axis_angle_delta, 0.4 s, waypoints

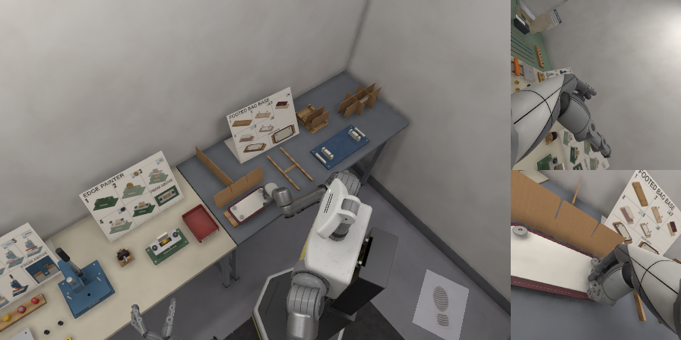R 395 -301 47, 0 0 -100, 71 -70 0, 15, tips 16 34 134, 26 63 136, 7 68 135, -11 47 60. L 508 453 487, 57 -81 17, -82 -57 2, 104, tips 9 10 133, 25 -112 135, 7 -113 135, -11 -113 131. Base. Camera 146 596 1735, 19 -51 -84, -91 -41 4

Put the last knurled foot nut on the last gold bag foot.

right position: -0.1 -0.2 -0.1; rotation: 0.00 0.00 1.00 49.3; gripper: 2.3; thumb: -0.1 -0.5 0.0; index: 0.0 0.7 0.0; middle: 0.0 0.5 0.0; ring: 0.0 -0.1 0.0
left position: -0.1 -0.2 0.1; rotation: 0.95 -0.32 -0.01 0.1
base: 0.0 0.0 0.0
